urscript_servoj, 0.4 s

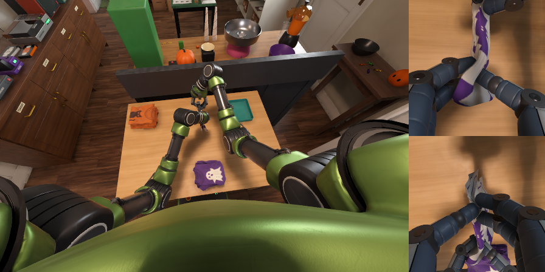R joints -9 32 79 41 -103 115, 623 -60 187, -9 0 -100, -3 -100 0, 0, tips 0 -6 142, 12 7 145, -12 6 145. L joints -29 6 109 27 -75 107, 541 -54 169, 48 -4 -88, -7 -100 1, 0, tips 0 5 140, 12 -9 145, -12 -9 144. Torso joints 677. Base. Camera 96 -9 862, 43 -6 -90, -15 -99 0
servoj([-0.1620, 0.5627, 1.3796, 0.7172, -1.7992, 2.0128]) # right
rq_move(255) # right
set_thumb([0.000, -0.006, 0.142]) # right
set_index([0.012, 0.007, 0.145]) # right
set_middle([-0.012, 0.006, 0.145]) # right
servoj([-0.5015, 0.1129, 1.9047, 0.4648, -1.3024, 1.8650]) # left
rq_move(255) # left
set_thumb([0.000, 0.005, 0.140]) # left
set_index([0.012, -0.009, 0.145]) # left
set_middle([-0.012, -0.009, 0.144]) # left
set_torso([0.677])
set_base([0.000, 0.000, 0.0000])

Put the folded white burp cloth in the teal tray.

servoj([-0.1594, 0.5643, 1.3789, 0.7201, -1.8012, 2.0103]) # right
set_thumb([0.000, 0.000, 0.139]) # right
set_index([0.012, 0.001, 0.142]) # right
set_middle([-0.012, 0.002, 0.143]) # right
servoj([-0.5280, 0.1194, 1.9069, 0.4142, -1.2867, 1.9268]) # left
set_thumb([0.000, -0.013, 0.130]) # left
set_index([0.012, 0.009, 0.136]) # left
set_middle([-0.012, 0.009, 0.136]) # left
set_base([0.000, 0.000, 0.0001])
